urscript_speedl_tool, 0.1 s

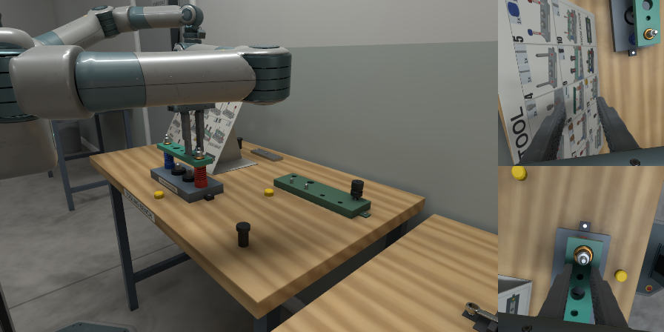R -163 260 897, 0 100 0, -77 0 -64, 28. L -205 122 1236, 0 100 0, -77 0 -64, 48. Base. Camera 399, 0 33 94, 100 0 0

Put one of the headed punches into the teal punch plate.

speedl(in_tool([0.156, 0.039, -0.120, 0.00, 0.00, 0.00]), a=5) # right
rq_move(199) # right
speedl(in_tool([-0.004, 0.006, -0.003, 0.00, 0.00, 0.00]), a=5) # left
rq_move(159) # left
set_base([0.000, 0.000, 0.00])
